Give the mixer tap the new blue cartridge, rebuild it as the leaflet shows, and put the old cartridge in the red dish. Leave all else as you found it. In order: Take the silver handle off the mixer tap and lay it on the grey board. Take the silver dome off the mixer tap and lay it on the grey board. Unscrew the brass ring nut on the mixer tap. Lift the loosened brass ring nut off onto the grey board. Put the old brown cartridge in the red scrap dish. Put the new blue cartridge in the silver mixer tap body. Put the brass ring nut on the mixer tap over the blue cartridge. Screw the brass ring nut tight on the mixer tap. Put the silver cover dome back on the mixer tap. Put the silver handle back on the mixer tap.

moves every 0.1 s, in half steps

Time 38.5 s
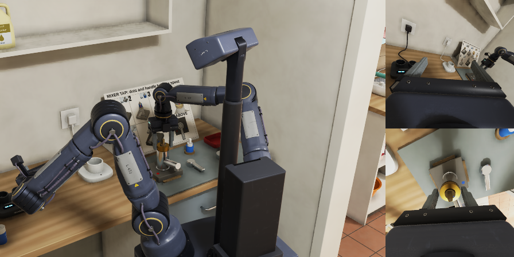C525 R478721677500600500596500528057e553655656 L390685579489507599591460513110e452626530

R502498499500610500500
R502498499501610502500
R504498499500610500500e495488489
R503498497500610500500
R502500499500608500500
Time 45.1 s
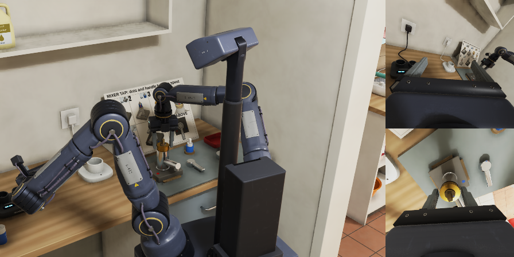C525 R478720677500600500598500518057e554656657 L390685579489507599591460513110e452626530

R503498497500608500500
R504498499500610500500
R502500499500608500500
R502498499500610500500
R502498499500608500500
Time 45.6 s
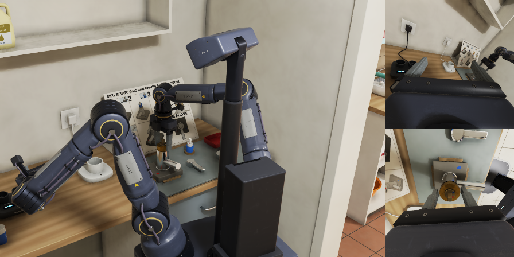C525 R478720677500600500565500424057e551650652 L390685579489507599591460513110e452626530

R502498499500600500500
R502498499501564502500
hold
R504498499500502500500
hold
R501500498500500500460
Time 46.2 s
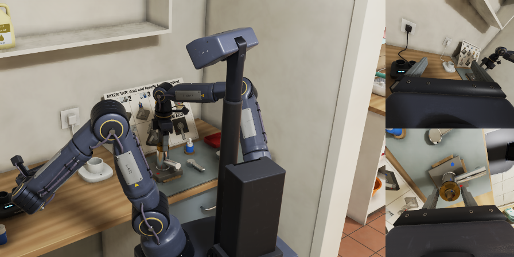C525 R478720678500600500531500405057e550648650 L390685579489507599591460513110e452626530

R501500498500500500460
R502498499500498500460
R502498499
R502498499500500500460
R502500499500500500490
